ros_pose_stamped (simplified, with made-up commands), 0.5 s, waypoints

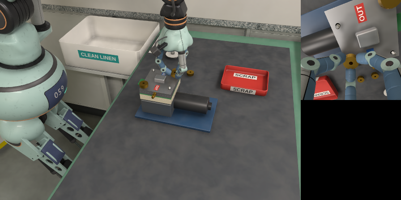R 490 -16 135, 0 0 -100, -58 82 0, 19, tips 0 -17 146, 15 10 146, -15 8 145. Base. Camera 595 -674 603, -21 73 -66, 97 23 -6
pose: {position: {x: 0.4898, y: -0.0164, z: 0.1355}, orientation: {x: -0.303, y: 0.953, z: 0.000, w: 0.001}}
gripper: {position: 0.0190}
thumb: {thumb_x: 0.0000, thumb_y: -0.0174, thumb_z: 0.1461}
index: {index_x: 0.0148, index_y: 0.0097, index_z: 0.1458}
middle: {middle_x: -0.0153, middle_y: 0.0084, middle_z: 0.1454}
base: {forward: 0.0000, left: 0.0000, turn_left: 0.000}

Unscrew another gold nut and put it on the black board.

pose: {position: {x: 0.4898, y: -0.0163, z: 0.1358}, orientation: {x: -0.614, y: 0.789, z: -0.001, w: 0.003}}
gripper: {position: 0.0044}
thumb: {thumb_x: 0.0000, thumb_y: -0.0024, thumb_z: 0.1388}
index: {index_x: -0.0032, index_y: -0.0026, index_z: 0.1347}
middle: {middle_x: 0.0024, middle_y: -0.0012, middle_z: 0.1353}
base: {forward: -0.0001, left: 0.0000, turn_left: 0.000}
